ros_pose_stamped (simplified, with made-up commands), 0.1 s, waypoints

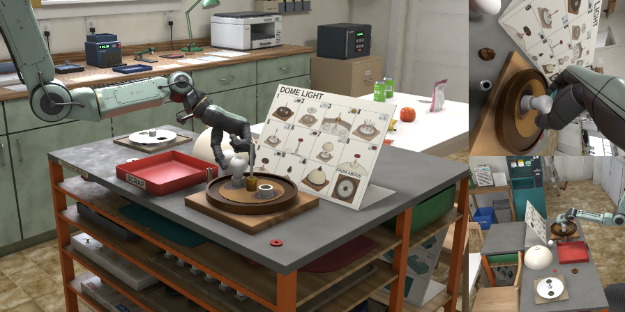R 633 -105 113, 0 -61 -79, 100 0 0, 38, tips 19 17 149, 19 95 150, 8 52 89, -13 48 79. Base. Camera 147 -1456 606, 32 90 -31, 94 -33 -1
pose: {position: {x: 0.6328, y: -0.1046, z: 0.1129}, orientation: {x: 0.668, y: 0.669, z: -0.230, w: 0.230}}
gripper: {position: 0.0375}
thumb: {thumb_x: 0.0193, thumb_y: 0.0169, thumb_z: 0.1486}
index: {index_x: 0.0195, index_y: 0.0947, index_z: 0.1498}
middle: {middle_x: 0.0079, middle_y: 0.0524, middle_z: 0.0893}
ring: {ring_x: -0.0134, ring_y: 0.0481, ring_z: 0.0793}
base: {forward: 0.0000, left: 0.0000, turn_left: 0.000}

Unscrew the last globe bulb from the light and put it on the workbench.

pose: {position: {x: 0.6346, y: -0.1051, z: 0.1124}, orientation: {x: 0.787, y: 0.525, z: -0.271, w: 0.179}}
gripper: {position: 0.0329}
thumb: {thumb_x: 0.0193, thumb_y: 0.0200, thumb_z: 0.1486}
index: {index_x: 0.0195, index_y: 0.0927, index_z: 0.1498}
middle: {middle_x: 0.0079, middle_y: 0.0529, middle_z: 0.0884}
ring: {ring_x: -0.0134, ring_y: 0.0482, ring_z: 0.0789}
base: {forward: 0.0001, left: 0.0000, turn_left: 0.000}
